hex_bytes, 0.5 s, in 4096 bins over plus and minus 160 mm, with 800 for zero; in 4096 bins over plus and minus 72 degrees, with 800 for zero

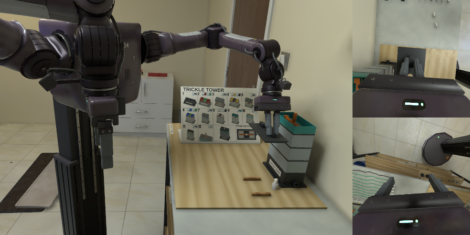R -138 250 483, 0 100 0, -38 0 92, 94. L 344 330 824, 3 91 -41, -100 1 -6, 13. Base. Camera 584, 2 34 94, 100 -5 0

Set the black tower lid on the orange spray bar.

80080080080080080024D64955041C80A8037F4FFC800800800
